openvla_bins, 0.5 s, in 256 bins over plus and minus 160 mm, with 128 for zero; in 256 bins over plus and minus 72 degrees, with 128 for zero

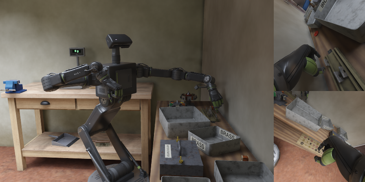R -122 58 1391, 1 98 22, 98 4 -21, 13, tips 15 27 124, 15 67 126, 7 43 74, -10 40 66, -21 39 60. L 546 132 1661, 27 95 17, 11 -21 97, 25, tips 15 -19 124, 15 -75 125, 7 -43 74, -10 -40 66, -22 -39 60. Base. Camera 562, -2 -98 -21

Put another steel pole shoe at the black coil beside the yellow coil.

128 128 128 128 128 128 35 128 128 128 128 128 128 128 128 128 128 128 128 128 128 128 128 127 129 128 128 128 67 128 128 128 128 128 128 128 128 128 128 128 128 128 128 128 128 128 128
